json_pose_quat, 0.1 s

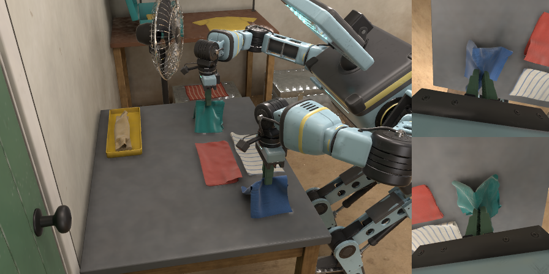R 562 -287 860, -1 0 -100, 0 -100 0, 3. L 483 220 861, 1 1 -100, 1 -100 -1, 9. Base. Camera 789 1066 1554, -13 -84 -53, -99 17 -2
{"right": {"position": [0.562, -0.287, 0.860], "rotation": [0.002, 1.000, 0.001, -0.006], "gripper": 0.003}, "left": {"position": [0.483, 0.220, 0.861], "rotation": [0.005, -1.000, -0.003, -0.003], "gripper": 0.009}, "base": [0.000, 0.000, 0.000]}

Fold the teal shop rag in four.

{"right": {"position": [0.550, -0.278, 0.879], "rotation": [0.002, 1.000, 0.001, -0.007], "gripper": 0.004}, "left": {"position": [0.482, 0.210, 0.879], "rotation": [0.006, -1.000, -0.003, -0.002], "gripper": 0.007}}
